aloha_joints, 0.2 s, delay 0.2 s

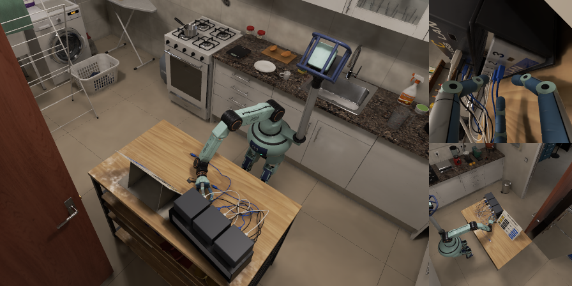R joints 15 64 80 113 72 36, 701 33 59, 68 72 -10, -18 3 -98, 46, tips 0 -31 147, 26 16 147, -26 16 147. Torso joints 291. Base. Camera 1480 641 1574, -56 -41 -72, -64 77 6
[0.254, 1.116, 1.392, 1.981, 1.261, 0.636, 0.32, 0.000, -0.031, 0.147, 0.026, 0.016, 0.147, -0.026, 0.016, 0.147, 0.291, 0.000, 0.000, 0.000]

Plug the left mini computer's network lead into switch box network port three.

[0.284, 0.971, 1.518, 1.845, 1.096, 0.496, 0.32, 0.000, -0.031, 0.147, 0.027, 0.016, 0.147, -0.026, 0.016, 0.146, 0.291, 0.000, 0.000, 0.000]
